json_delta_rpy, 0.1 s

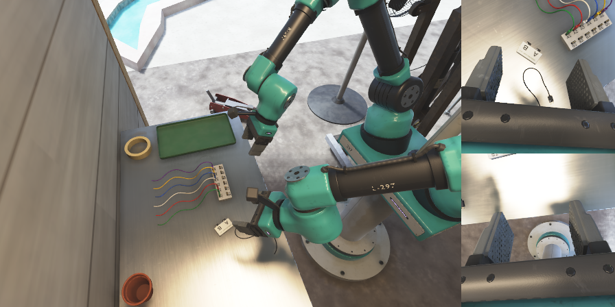R 598 -179 145, 40 6 -92, -10 -99 -10, 65. L 706 41 170, 56 -55 -62, -72 -70 -2, 75. Camera 823 278 774, -19 -57 -80, -94 34 -2

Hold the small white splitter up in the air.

{"right": {"position": {"x": 4.1, "y": 15.3, "z": -0.3}, "rotation": {"roll": -0.6, "pitch": 3.3, "yaw": -1.9}, "grip": 0.40}, "left": {"position": {"x": 7.7, "y": -5.9, "z": -10.4}, "rotation": {"roll": -0.2, "pitch": 0.3, "yaw": -4.0}}}
